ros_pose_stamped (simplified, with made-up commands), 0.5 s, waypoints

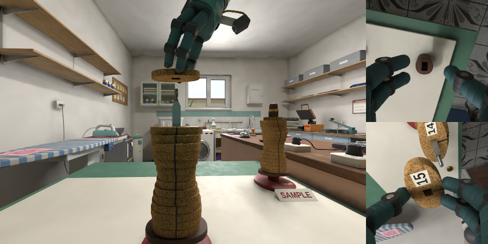R 441 1 336, -2 44 -90, -98 17 11, 35, tips 0 -28 146, 12 25 147, -12 24 147. L 327 408 71, -1 -1 -100, -15 99 -1, 40, tips 0 29 146, 12 -28 146, -12 -28 146. Base. Head -1 0. Camera 193 -2 234, 100 -2 0, -2 -100 0
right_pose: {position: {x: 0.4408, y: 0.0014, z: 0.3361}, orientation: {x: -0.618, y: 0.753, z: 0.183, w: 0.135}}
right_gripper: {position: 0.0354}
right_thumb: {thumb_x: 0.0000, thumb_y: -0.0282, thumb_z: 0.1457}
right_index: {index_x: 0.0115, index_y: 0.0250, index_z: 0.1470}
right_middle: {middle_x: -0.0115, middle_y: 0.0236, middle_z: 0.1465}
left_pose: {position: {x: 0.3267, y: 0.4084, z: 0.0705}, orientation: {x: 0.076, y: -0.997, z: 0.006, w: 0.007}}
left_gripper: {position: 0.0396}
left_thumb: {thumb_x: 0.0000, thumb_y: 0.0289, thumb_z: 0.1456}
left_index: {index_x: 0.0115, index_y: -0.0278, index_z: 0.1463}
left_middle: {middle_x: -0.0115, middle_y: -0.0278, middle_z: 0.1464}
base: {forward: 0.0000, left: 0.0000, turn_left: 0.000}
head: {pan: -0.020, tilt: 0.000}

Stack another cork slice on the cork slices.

right_pose: {position: {x: 0.4144, y: -0.0005, z: 0.3045}, orientation: {x: -0.614, y: 0.755, z: 0.186, w: 0.137}}
right_gripper: {position: 0.0202}
right_thumb: {thumb_x: 0.0000, thumb_y: -0.0214, thumb_z: 0.1443}
right_index: {index_x: 0.0115, index_y: 0.0183, index_z: 0.1451}
right_middle: {middle_x: -0.0115, middle_y: 0.0194, middle_z: 0.1454}
left_pose: {position: {x: 0.3264, y: 0.4082, z: 0.0711}, orientation: {x: 0.076, y: -0.997, z: 0.005, w: 0.006}}
left_gripper: {position: 0.0401}
left_thumb: {thumb_x: 0.0000, thumb_y: 0.0293, thumb_z: 0.1456}
left_index: {index_x: 0.0115, index_y: -0.0283, index_z: 0.1463}
left_middle: {middle_x: -0.0115, middle_y: -0.0284, middle_z: 0.1464}
base: {forward: 0.0001, left: 0.0001, turn_left: 0.000}
head: {pan: -0.020, tilt: -0.001}
